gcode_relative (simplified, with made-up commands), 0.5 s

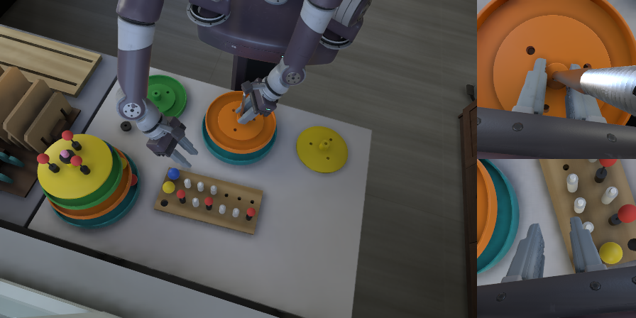R 488 -161 120, 12 56 -82, 98 -22 -1, 32. L 307 -36 100, 18 -49 -85, -94 -34 0, 26. Base. Camera 837 -24 887, -44 0 -90, -16 98 8

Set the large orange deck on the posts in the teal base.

T2 G91 G1 X-0.5 Y0.1 Z0.3 A0.1 B0.2 C0.0 S40.5
